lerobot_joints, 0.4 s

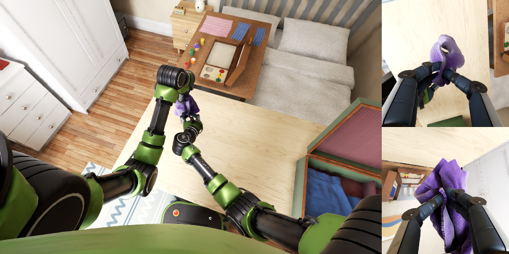R joints -46 8 75 -70 -68 -20, 583 91 231, 82 31 -48, -36 93 0, 2, tips 0 -10 147, 12 8 148, -12 9 147. L joints -12 14 108 9 -77 160, 600 110 358, 13 6 -99, 85 -52 8, 0, tips 0 3 143, 12 -12 145, -12 -14 146. Torso joints 842. Base. Head 8 62. Camera 98 10 1029, 46 7 -88, 14 -99 0
{"right_j1.pos": -46.5, "right_j2.pos": 8.0, "right_j3.pos": 74.9, "right_j4.pos": -69.7, "right_j5.pos": -68.1, "right_j6.pos": -20.0, "right_grip.pos": 1, "right_thumb_x.pos": 0.0, "right_thumb_y.pos": -10.2, "right_thumb_z.pos": 146.5, "right_index_x.pos": 11.5, "right_index_y.pos": 8.1, "right_index_z.pos": 147.9, "right_middle_x.pos": -11.5, "right_middle_y.pos": 8.9, "right_middle_z.pos": 147.4, "left_j1.pos": -11.6, "left_j2.pos": 13.6, "left_j3.pos": 107.7, "left_j4.pos": 9.0, "left_j5.pos": -76.9, "left_j6.pos": 159.7, "left_grip.pos": 0, "left_thumb_x.pos": 0.0, "left_thumb_y.pos": 3.3, "left_thumb_z.pos": 143.1, "left_index_x.pos": 11.5, "left_index_y.pos": -12.3, "left_index_z.pos": 145.1, "left_middle_x.pos": -11.5, "left_middle_y.pos": -13.5, "left_middle_z.pos": 145.6, "t1.pos": 842.2, "forward.pos": 0.0, "left.pos": 0.0, "turn_left.pos": 0.0, "pan.pos": 8.1, "tilt.pos": 62.0}

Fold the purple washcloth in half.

{"right_j1.pos": -46.5, "right_j2.pos": 8.0, "right_j3.pos": 74.9, "right_j4.pos": -69.7, "right_j5.pos": -68.1, "right_j6.pos": -20.0, "right_grip.pos": 0, "right_thumb_x.pos": 0.0, "right_thumb_y.pos": -8.2, "right_thumb_z.pos": 145.5, "right_index_x.pos": 11.5, "right_index_y.pos": 3.1, "right_index_z.pos": 146.5, "right_middle_x.pos": -11.5, "right_middle_y.pos": 0.5, "right_middle_z.pos": 146.7, "left_j1.pos": -11.6, "left_j2.pos": 13.5, "left_j3.pos": 107.8, "left_j4.pos": 8.9, "left_j5.pos": -76.9, "left_j6.pos": 159.8, "left_grip.pos": 0, "left_thumb_x.pos": 0.0, "left_thumb_y.pos": -20.0, "left_thumb_z.pos": 127.5, "left_index_x.pos": 11.5, "left_index_y.pos": 5.6, "left_index_z.pos": 136.8, "left_middle_x.pos": -11.5, "left_middle_y.pos": 8.2, "left_middle_z.pos": 135.7, "t1.pos": 842.2, "forward.pos": 0.0, "left.pos": 0.0, "turn_left.pos": 0.0, "pan.pos": 8.1, "tilt.pos": 62.0}
